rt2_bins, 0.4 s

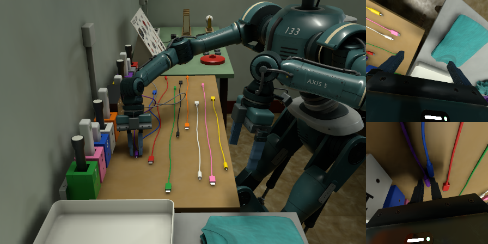R 597 -51 15, 10 33 -94, -97 26 -1, 18. L 428 328 180, 21 -3 -98, 14 99 0, 110. Base. Camera 835 1015 638, -32 -84 -43, -93 36 -2

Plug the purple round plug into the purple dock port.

0 128 127 126 128 128 128 255 128 128 128 128 128 128 0 128 128 128
